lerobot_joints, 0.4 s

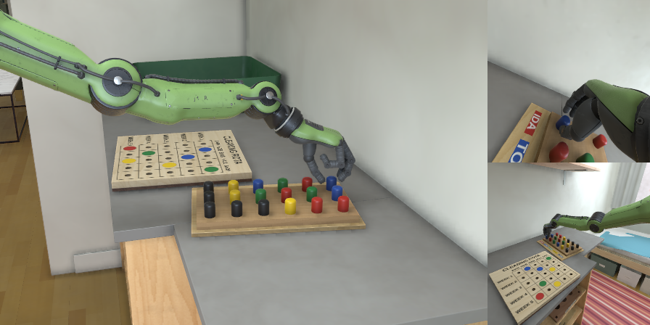R joints 47 39 31 -40 34, 614 -651 857, 14 -18 -97, 58 -78 23, 25, tips 15 26 124, 23 66 126, 6 67 125, -10 40 66. Torso joints 680. Base. Camera -363 -1194 1299, 73 58 -35, 62 -79 -1
{"j1.pos": 47.2, "j2.pos": 38.7, "j3.pos": 31.3, "j4.pos": -40.4, "j5.pos": 33.8, "grip.pos": 26, "thumb_x.pos": 15.4, "thumb_y.pos": 26.4, "thumb_z.pos": 124.2, "index_x.pos": 23.4, "index_y.pos": 66.4, "index_z.pos": 125.8, "middle_x.pos": 5.9, "middle_y.pos": 66.9, "middle_z.pos": 125.5, "ring_x.pos": -10.3, "ring_y.pos": 39.8, "ring_z.pos": 65.8, "t1.pos": 680.1, "forward.pos": 0.0, "left.pos": 0.0, "turn_left.pos": 0.0}

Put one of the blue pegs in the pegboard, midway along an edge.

{"j1.pos": 48.4, "j2.pos": 38.2, "j3.pos": 27.0, "j4.pos": -36.7, "j5.pos": 32.4, "grip.pos": 14, "thumb_x.pos": 15.5, "thumb_y.pos": 32.4, "thumb_z.pos": 125.2, "index_x.pos": 23.4, "index_y.pos": 60.4, "index_z.pos": 125.8, "middle_x.pos": 5.9, "middle_y.pos": 60.4, "middle_z.pos": 125.5, "ring_x.pos": -10.3, "ring_y.pos": 39.8, "ring_z.pos": 65.7, "t1.pos": 680.1, "forward.pos": -0.1, "left.pos": 0.0, "turn_left.pos": 0.0}
